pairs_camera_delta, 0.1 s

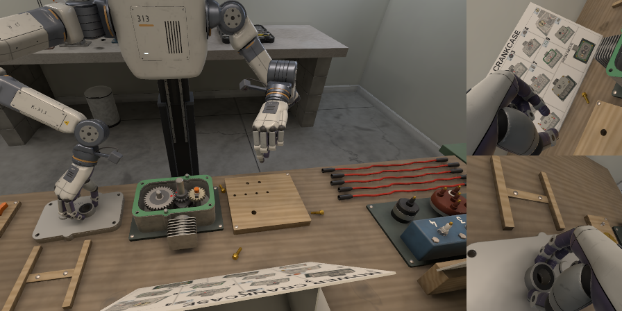R -414 151 694, -3 77 64, -51 54 -67, 32, tips 15 22 124, 25 69 125, 6 69 125, -9 40 62, -21 40 55. L 80 0 636, 5 94 34, 43 -32 84, 9, tips 15 -30 124, 15 -64 125, 6 -44 74, -10 -40 66, -21 -39 59. Base. Camera 604, 3 -77 -63

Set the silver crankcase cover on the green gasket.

R: position x=+0 y=-7 z=-6 grip=-15 thumb thumb_x=+3 thumb_y=+34 thumb_z=-13 index index_x=-3 index_y=-18 index_z=-6 middle middle_x=-1 middle_y=-18 middle_z=-7 ring ring_x=+0 ring_y=+0 ring_z=-3 little little_x=+0 little_y=+0 little_z=-2 | L: grip=-1 thumb thumb_x=+0 thumb_y=+1 thumb_z=+0 index index_x=+0 index_y=+0 index_z=+0 middle middle_x=+0 middle_y=+0 middle_z=+0 ring ring_x=+0 ring_y=+0 ring_z=+0 little little_x=+0 little_y=+0 little_z=+0 | base forward=+0 left=+0 turn_left=+0.0
